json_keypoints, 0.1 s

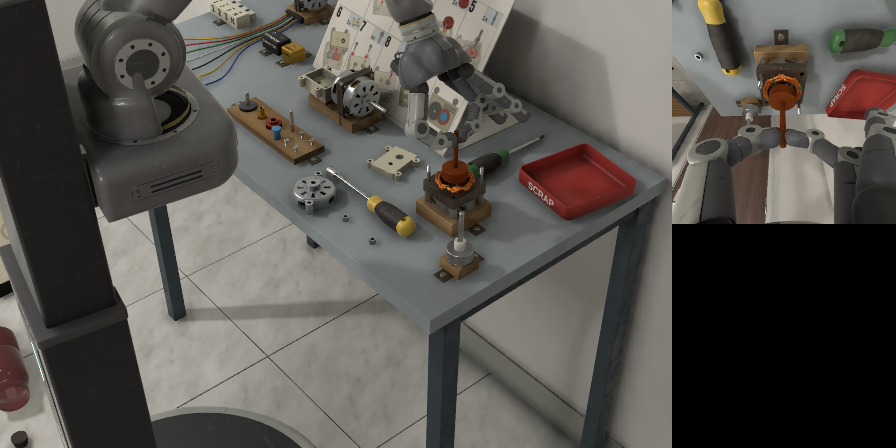R 542 -39 147, 10 -49 -87, 99 12 5, 1, tips 0 -15 157, 30 110 169, 0 10 159, -30 110 169. Camera -217 -1133 1046, 34 70 -62, 88 -47 -4
{"arm": {"points": [529.8, 20.3, 251.2, 530.9, -39.8, 146.8, 552.2, -37.3, 147.8], "thumb": [0.0, -14.7, 156.7], "index": [30.3, 110.1, 168.7], "middle": [0.0, 10.1, 158.8], "ring": [-30.3, 109.9, 168.6]}}

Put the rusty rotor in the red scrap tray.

{"arm": {"points": [530.0, 20.4, 294.1, 531.7, -39.6, 189.7, 551.5, -37.3, 190.6], "thumb": [0.0, -3.3, 150.1], "index": [30.3, 104.3, 172.0], "middle": [0.0, -8.5, 147.3], "ring": [-30.3, 101.9, 173.6]}}
